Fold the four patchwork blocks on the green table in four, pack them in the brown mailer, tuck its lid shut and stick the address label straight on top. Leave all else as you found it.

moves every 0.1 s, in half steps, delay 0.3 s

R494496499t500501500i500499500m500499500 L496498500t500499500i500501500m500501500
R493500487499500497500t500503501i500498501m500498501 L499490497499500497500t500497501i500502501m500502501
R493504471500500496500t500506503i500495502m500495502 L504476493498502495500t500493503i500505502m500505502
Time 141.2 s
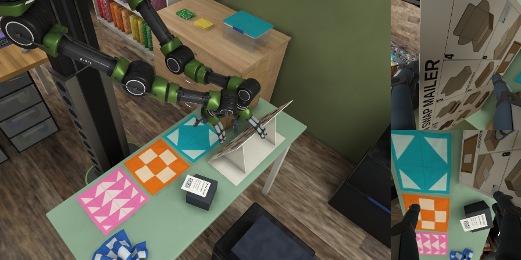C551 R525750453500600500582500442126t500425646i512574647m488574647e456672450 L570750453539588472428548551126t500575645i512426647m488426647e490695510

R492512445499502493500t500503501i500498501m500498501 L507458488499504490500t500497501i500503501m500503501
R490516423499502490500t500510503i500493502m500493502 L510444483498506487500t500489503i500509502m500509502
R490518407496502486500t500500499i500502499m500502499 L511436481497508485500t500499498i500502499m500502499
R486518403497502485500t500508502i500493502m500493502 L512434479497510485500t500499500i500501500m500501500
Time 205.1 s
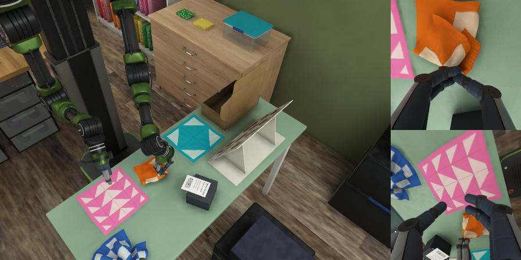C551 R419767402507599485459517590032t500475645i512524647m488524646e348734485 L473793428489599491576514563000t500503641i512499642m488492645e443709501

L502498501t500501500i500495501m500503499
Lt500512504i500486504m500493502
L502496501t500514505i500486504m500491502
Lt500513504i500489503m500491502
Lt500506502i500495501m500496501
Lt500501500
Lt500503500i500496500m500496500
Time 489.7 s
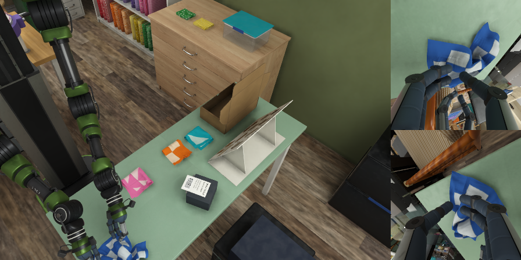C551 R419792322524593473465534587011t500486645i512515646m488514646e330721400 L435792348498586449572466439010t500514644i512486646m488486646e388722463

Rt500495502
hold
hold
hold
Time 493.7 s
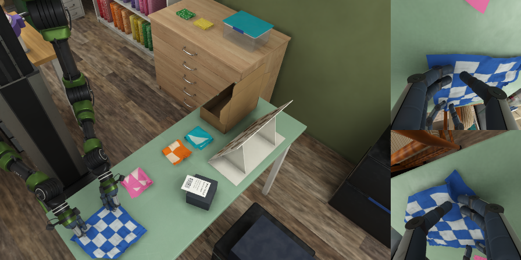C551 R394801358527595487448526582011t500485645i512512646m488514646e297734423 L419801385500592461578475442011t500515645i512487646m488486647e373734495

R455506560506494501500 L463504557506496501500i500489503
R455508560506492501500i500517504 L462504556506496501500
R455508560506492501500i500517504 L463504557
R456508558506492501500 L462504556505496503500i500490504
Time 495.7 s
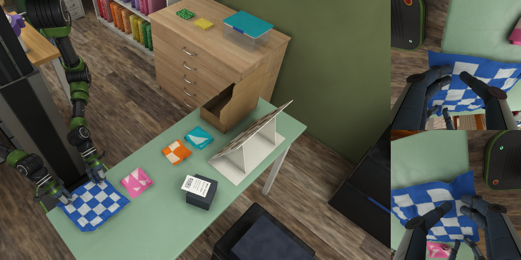C551 R370801391527596501436517574014t500485645i512517647m488514646e266731437 L397801417501595470582482446013t500515645i512485647m488486647e364732525

R487506511i500507503 L497504505
R486506513 L496502507i500493503
hold
Ri500509503
Li500493502
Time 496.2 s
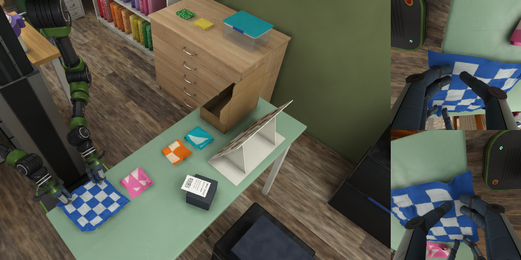C551 R369801392527596501436517575013t500485645i512514647m488514646e265730438 L396801417501596471582483446013t500515645i512485646m488486647e364732525

hold
R496504503 L499504502i500494502
Ri500510502
R496492503 L499490502
R496472503 L499468502
R495456504497500498500t500498500i500510502m500501500 L496452503498502495500t500502501i500493502m500498500
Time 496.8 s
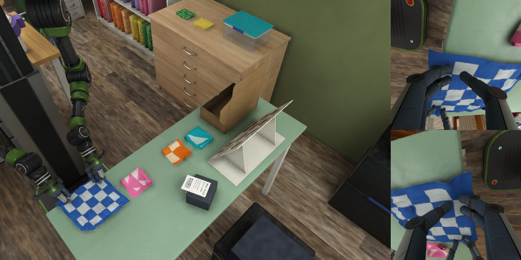C551 R368801393527596501436517575012t500485645i512513647m488514646e264730438 L396801418501596471583483446013t500515645i512485647m488486647e364732526

R493450505488498493500i500500499 L493450505498508487500t500502500i500500499
R483458509477498492500t500497500i500496498m500503500 L482460511497514477500t500503500i500502498m500497500
R474468513472496489500i500495498 L472472517495518472500i500503498
R467480518467496489500t500497500i500498499m500504500 L463480521493520467500t500503500i500500499m500497500
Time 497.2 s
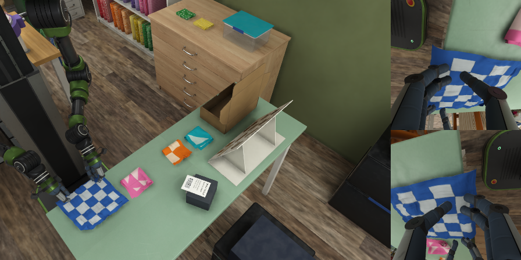C551 R368797393527596500436518574018t500484645i512523649m488515646e263730438 L396796418502596471582482446017t500516646i512479649m488485647e364732527

R462488522467496486500 L459488525493520467500
R463496525466496483500t500497500i500502500m500504500 L457494528491518467500t500503500i500498500m500497500
R464502528468498480500 L460500530485510469500
R467508530467500477500t500497500i500503500m500503500 L464506532479504468500t500503500i500497500m500497500
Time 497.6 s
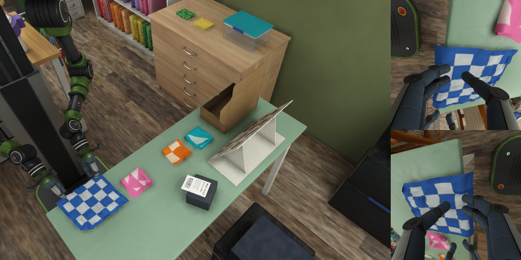C551 R364792395532594486436533570021t500481645i512519647m488518646e255727438 L392792420513594468573469439020t500519645i512482647m488482647e366730533

R471512532469500474500 L465512531475502468500t500502500
R474514531470500472500t500497500i500503500m500503500 L467516530474500469500t500503500i500497500m500497500
R479516529470500472500m500502500 L471518527473500471500t500502500
R483520522470500472500t500498500i500502500m500502500 L476520526471498470500t500502500i500497500m500497500
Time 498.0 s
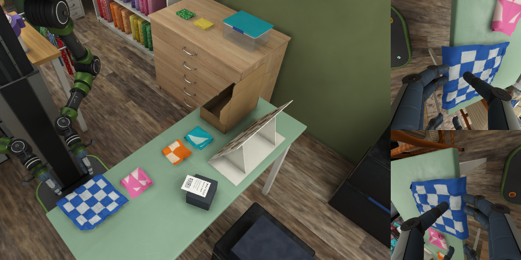C551 R358792399541586470440550562027t500478645i512521647m488521646e245723431 L386792425528587460562452438026t500522645i512479647m488480647e374728539

R489524516470500472500 L482524520471498470500i500498500
R491528511472500473500t500498500i500502500m500502500 L486528513471500470500t500502500i500498500m500498500
R492534510472502473500 L491536509471500470500
R493540508472502473500t500498500m500502500 L493542508473500471500i500499500m500498500
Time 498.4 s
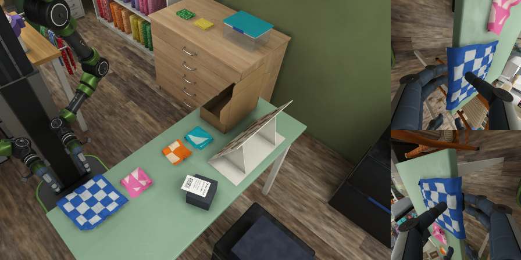C551 R354795403553573457449568552032t500475645i512524647m488524647e245722414 L382794429542575448553434447031t500525645i512476647m488477647e384727537

R494544506472500473500 L494546506472500473500t500501500m500499500
R498544503473500474500 L495546504472500473500
R500540500475500475500 L499542502473500474500
R504532497478500478500 L502536497478500478500
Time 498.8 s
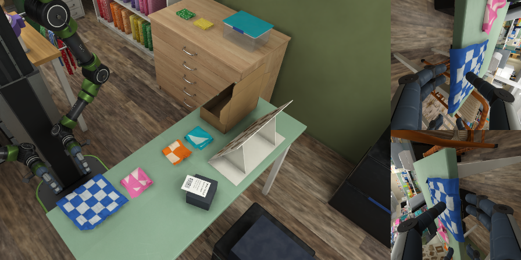C551 R354800404563556446461582540035t500473646i512525647m488525647e255725407 L381800431553558438541418459034t500526646i512475647m488475647e386729528

R506526494482500483500 L506528494483500481500
R506518494488500489500 L506518494486500488500
L504510497
L503504499497500496500
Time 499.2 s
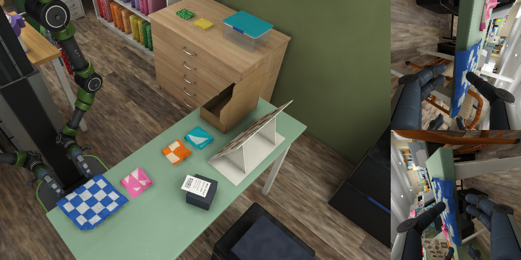C551 R354806404570539440473592528036t500473646i512525647m488526647e268730412 L381806430560540430529408472035t500527646i512475647m488474647e379733517

hold
hold
hold
hold
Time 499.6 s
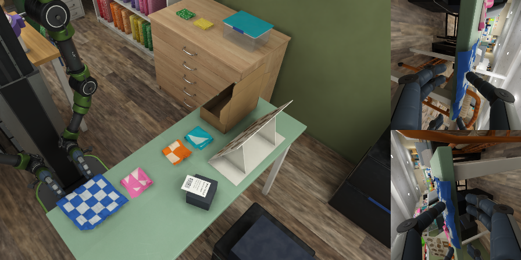C551 R355808403571534439476594525036t500473646i512525647m488526647e273732416 L382808429561534429525406476035t500527646i512475647m488474647e374734511

hold
R500502500
hold
L500500500
hold
R500500500
hold
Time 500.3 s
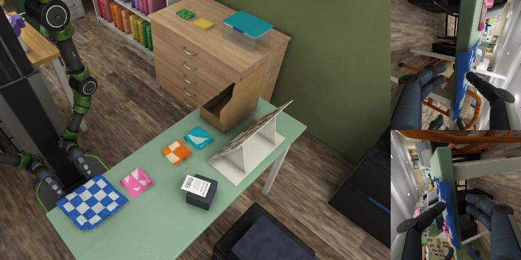C551 R355808403571535439476594525036t500473646i512525647m488526647e273732416 L382808430561535429524406475035t500527646i512475647m488474647e374734511

hold
R507500495498500499500 L506500494498500499500
R514500487t500501500m500499500 L514500487
R522500478497500498500 L522500478497500498500
R525500472496500495500i500499500 L526500473497500498500t500499500i500501500m500501500
R524498474t500504499i500496499m500497499 L524498474497500496500t500496499i500504499m500504499
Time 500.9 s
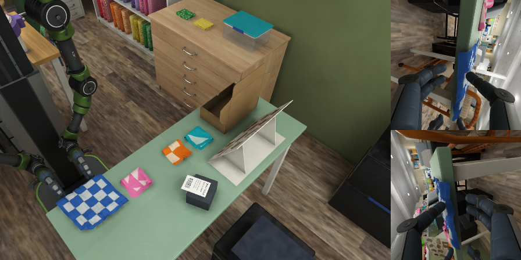C551 R355808403571534439476594525036t500473646i512525647m488526647e273732417 L382808429561534429524406476035t500527646i512475647m488474647e373734511

R520498477t500503500i500496500m500497500 L519498478497500496500t500497500i500504500m500504500
R513494484498500499500t500503499i500497499 L515494485t500498499i500503499m500502499
R509492491498500499500t500506498i500495498m500495499 L509492491t500494499i500505499m500505499
R504488497t500504500i500496500m500496500 L505488496t500496500i500504500m500504500
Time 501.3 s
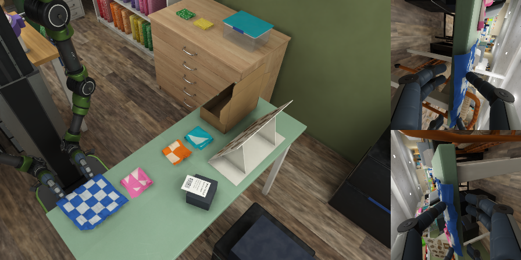C551 R359808399572532438478595523034t500474645i512525647m488525646e274733421 L386808425562533428523406477033t500526645i512476647m488475647e371734509

R502488501t500501500i500498500m500499500 L500488500t500497501i500504501
R499490502t500500502i500500501m500499501 L499490502t500497501i500504501m500503501
R496494503t500503501i500496501m500496501 L496492503t500496500i500505500m500504500
R496496503m500496500 Lt500495500m500505500
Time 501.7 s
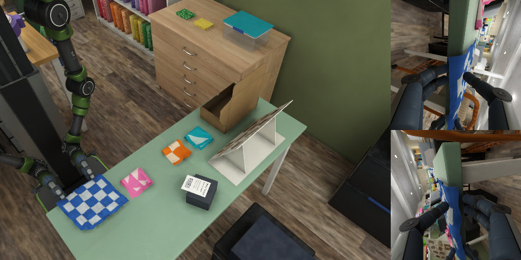C551 R360807397572531438478595522023t500480644i512519645m488520646e274733423 L388807423562531428522405478023t500520645i512481646m488480646e371734509

Rt500505500i500495500m500495500 L496498503t500498499i500503499m500502499
Rt500503499i500498499m500497499 Lt500494498i500505498m500505498
R499498502t500507497i500495498m500494498 Lt500498500i500502500m500501500
Rt500502499i500498499m500498499 Lt500495498i500504499m500504499
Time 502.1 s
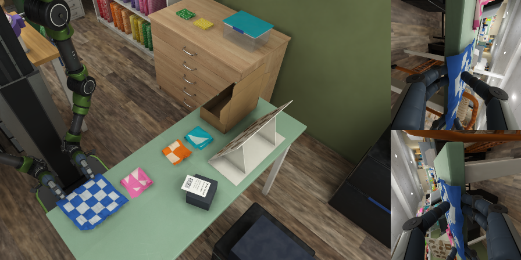C551 R360806397572531438478595522019t500482646i512517647m488518647e273733422 L387806424562531428522405478015t500517645i512485647m488484646e372734511

Rt500505499i500496499m500496499 L499498502t500500501i500499501m500500501
R499500502t500497502i500502501m500502501 Li500501500
Rt500502500i500498500m500498500 Lt500496499i500503499m500503499
R499500502t500499501i500500501m500500501 L499500502t500500501i500501500m500501500
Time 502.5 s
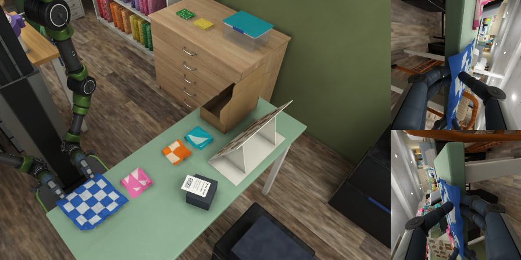C551 R360806397572531438478595522008t500487644i512512646m488513645e272732422 L387806424562531428522405478008t500513644i512489646m488487646e372734511

Rt500502499i500498499m500498499 Lt500496498i500504499m500504499
Rt500501501i500499501m500499501 L499500502t500499501i500502501m500501501
Rt500503501i500496501m500497501 Lt500497501i500503501m500503501
Ri500497501m500497501 Li500503501m500503501
Rt500504500i500495500m500495500 Lt500497501i500504501m500504501
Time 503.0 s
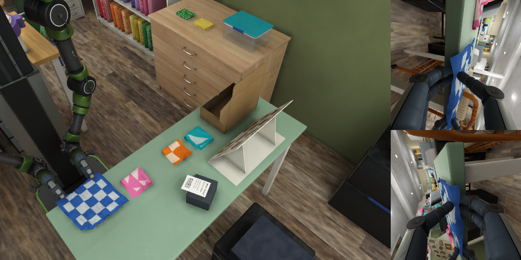C551 R360806397572531438478595522006t500488644i512511646m488511646e273732422 L387805424562531428522405478002t500510644i512492645m488490645e372734511

Rt500505500i500495500m500494500 Lt500496500i500505500m500505500
Rt500505500i500494500m500495500 Lt500494500i500506500m500506500
Rt500505500i500494500m500495500 Lt500495499i500506499m500507499
Ri500496499 Lt500495498i500505498m500504498
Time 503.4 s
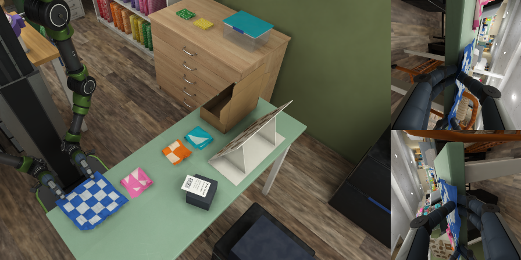C551 R360806397572531438478595522000t500492645i512507647m488508647e273732422 L387805424562531428522405478000t500509646i512494647m488492647e372734511

Rt500507497i500494497m500494498 Lt500489495i500510495m500509496
Rt500513494i500489495m500490495 Lt500484492i500514493m500512494
Rt500516492i500486494m500487494 Lt500483492i500515493m500513494
Ri500487494
hold
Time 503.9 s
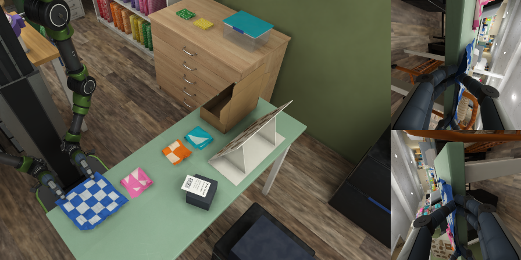C551 R360806397572531438478595522000t500494647i512505648m488505648e273732422 L387805424562531428522405478000t500508647i512495648m488494648e372734511

hold
R501494498504500505500 L503494499504500505500
R502486497510502510500 L504486497509500509500
R506476494516502516500 L508476493516500516500
R508468490521502521500 L510466490521500521500
R511462488524502523500 L515460485523500524500
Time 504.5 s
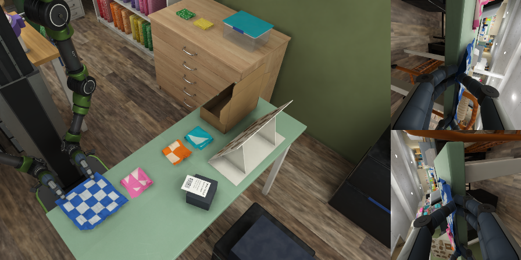C551 R360806397572531438478595522000t500494646i512504648m488504647e272732422 L387805424562532428523405477000t500507647i512495648m488495647e372734511

R515460485528502525500 L517458482525500525500
R519460483527500526500 L521460479525502525500
R520460481527500526500 L521460482527502526500
R521458482528500525500 L521456482525502525500
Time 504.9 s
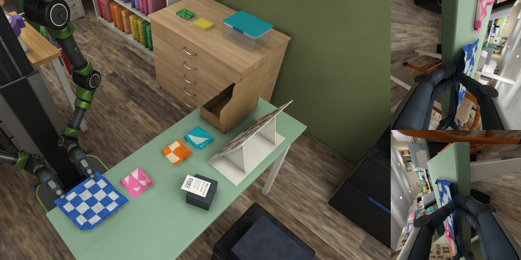C551 R361802396567545441469589532000t500494646i512504647m488504647e262730420 L388802423558545433532411468000t500506646i512493649m488495648e377732522

R522456480528500525500 L524456481527500526500
R525456480528500525500 L525456480525500525500
R526458478528500525500 L528458479527500526500
R530462475528502525500 L529462477525500525500
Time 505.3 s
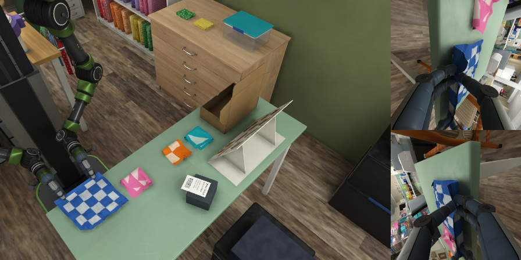C551 R364797393559562448457578545000t500494646i512504647m488504647e253727424 L391796420550563440544422456000t500506646i512493649m488495648e377730531

R530466475526502524500 L530464475525500525500
R531470474526500524500 L531470474525502525500
R530476475527500526500 L531474474527502526500
R531478474528500525500 L530478475527502526500
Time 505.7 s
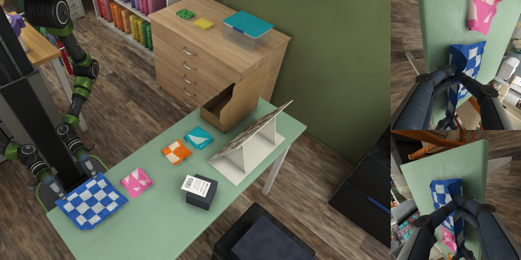C551 R368791390549577459447564556000t500494646i512504647m488504647e252726431 L395790417540577451555437445000t500506646i512493649m488494648e372729534

R530482475527500526500 L528480474527500526500
R528484474528500525500 L528482474527500526500
R528486474527500526500 L528484474527500526500
R530486475529500526500 L529486473527500526500
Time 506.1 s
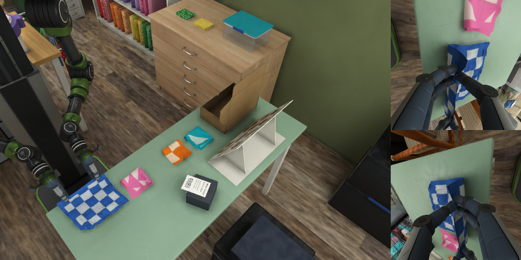C551 R372787386537588470440547565000t500494646i512504647m488504647e259729435 L399787413528588463563453437000t500506646i512494649m488495648e367731530

R530488475528498527500 L529488473527502526500
R531490474529498526500 L532490472527502526500
R532494472527500526500 L532492472527502526500
R535496469528500525500 L535496469527500526500
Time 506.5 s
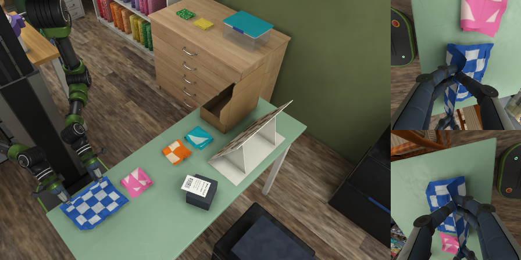C551 R377785382525596484436529571000t500494646i512504647m488504647e271732435 L404785409515596476568472432000t500506646i512494649m488495648e365733519

R537502466527500526500 L536502468527500526500
R539508462528500525500 L541510463527500526500
R543516460528500525500 L542516462525500525500
R545522461528500525500 L546524459525500525500
